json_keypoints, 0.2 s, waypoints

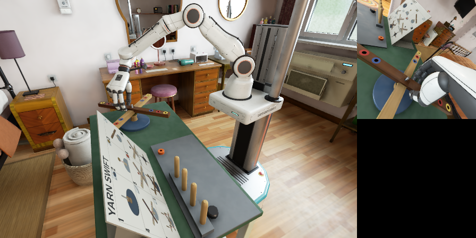R 644 -298 107, -1 2 -100, 77 64 0, 26, tips 22 42 176, 34 89 178, 9 89 178, -15 61 79, -31 60 72. Base. Camera 882 619 577, -47 -71 -53, -84 55 0
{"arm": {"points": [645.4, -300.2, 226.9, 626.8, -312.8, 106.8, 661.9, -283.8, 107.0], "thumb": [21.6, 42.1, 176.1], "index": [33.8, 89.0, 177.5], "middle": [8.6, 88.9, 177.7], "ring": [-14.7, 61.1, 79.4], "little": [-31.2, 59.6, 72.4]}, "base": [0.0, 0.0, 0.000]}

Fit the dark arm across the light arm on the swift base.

{"arm": {"points": [645.0, -302.2, 226.8, 631.6, -310.0, 106.8, 655.5, -290.2, 106.8], "thumb": [24.8, 74.9, 164.3], "index": [31.3, 72.4, 171.8], "middle": [8.1, 73.3, 170.7], "ring": [-15.0, 61.7, 78.9], "little": [-30.5, 59.5, 72.5]}, "base": [-0.1, 0.2, 0.000]}
